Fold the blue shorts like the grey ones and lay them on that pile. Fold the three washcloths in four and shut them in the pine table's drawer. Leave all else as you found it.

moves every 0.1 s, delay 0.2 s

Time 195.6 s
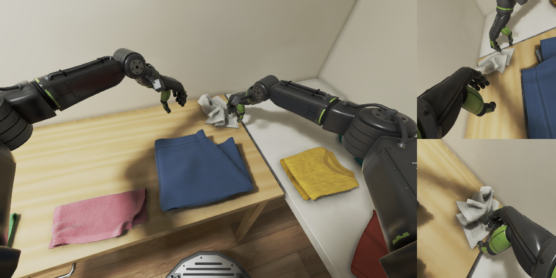C549 R527626394498600503451496587044t515517625i521576626m504576625r487577622l472579609e581566309 L468603381499600503427501431044t515483624i521424625m504423626r488423622l472422609e404553305 E500549

hold
hold
R501499499
hold
L499499499
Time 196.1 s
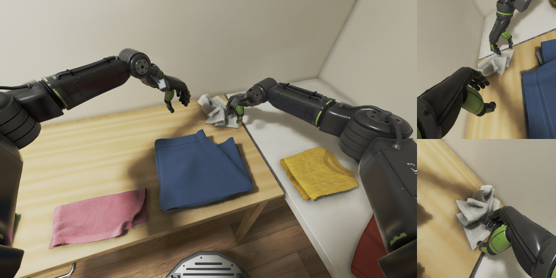C549 R527627394498600503451497587044t515517625i521576626m504576625r487577622l472579609e581566309 L470603382499600503427501432044t515483624i521424625m504423626r488423622l472422609e405553306 E500549

hold
hold
hold
R499500499
R499502498500499500500
R499504498
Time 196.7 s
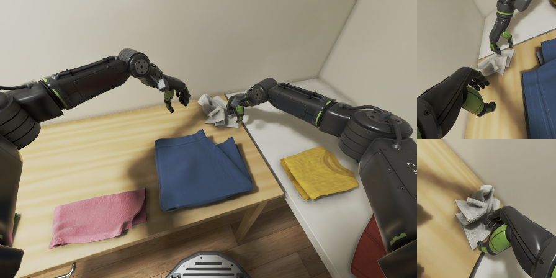C549 R527627394498600503451497587044t515517625i521576626m504576625r487577622l472579609e581566309 L469603382499600503427501432044t515483624i521424625m504423626r488423622l472422609e405553306 E500549

R499505498
R498506497500499500500
R498506497
R499504498
R499502498
